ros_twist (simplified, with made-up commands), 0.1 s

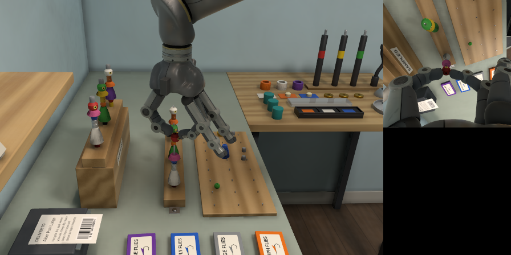R 612 146 148, 0 0 -100, -100 7 0, 13, tips 0 -21 158, 30 116 165, 0 15 160, -30 113 167. Camera 370 827 538, 26 -85 -45, -95 -30 2

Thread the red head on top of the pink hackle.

twist: {linear: {x: -0.007, y: 0.013, z: -0.007}, angular: {x: 0.00, y: 0.00, z: 0.00}}
gripper: {position: 0.000}
thumb: {thumb_x: 0.000, thumb_y: 0.000, thumb_z: 0.000}
index: {index_x: 0.000, index_y: 0.000, index_z: 0.000}
middle: {middle_x: 0.000, middle_y: 0.000, middle_z: 0.000}
ring: {ring_x: 0.000, ring_y: 0.000, ring_z: 0.000}
